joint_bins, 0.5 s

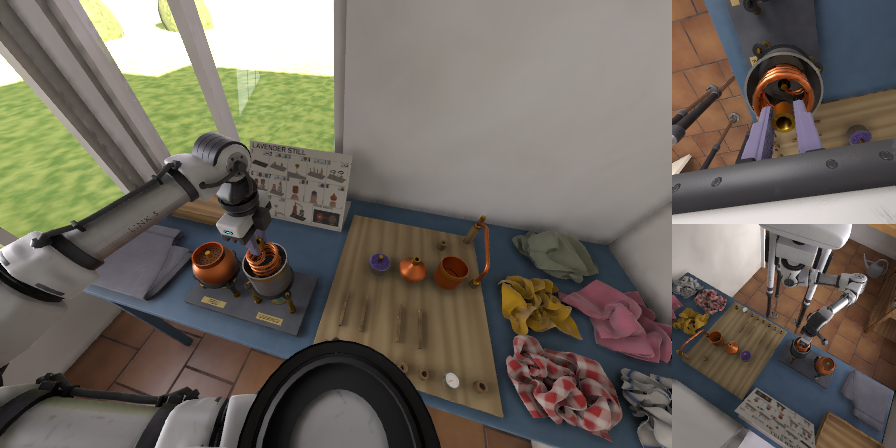R joints -95 102 76 126 -108 -94 72, 562 188 287, 0 0 -100, 97 -25 0, 22. Torso joints 671. Base. Camera 250 2 702, 68 2 -74, 3 -100 0

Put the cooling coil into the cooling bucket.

128 125 134 131 134 131 123 0 128 128 128 128
